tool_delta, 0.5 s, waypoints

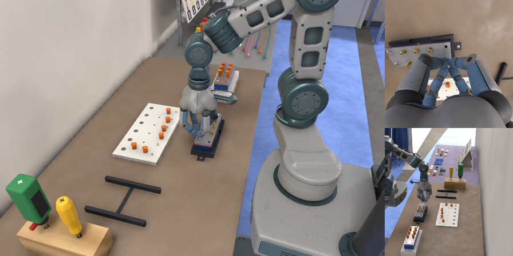R 15 563 688, 0 100 1, -92 0 -39, 7, tips 0 -13 157, 13 0 157, 0 13 157, -13 0 157. Base. Camera 654, 0 63 78, 100 1 0

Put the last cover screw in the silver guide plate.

R518472519501500488493t500504498i495500497m500494497r506500497 B500500500
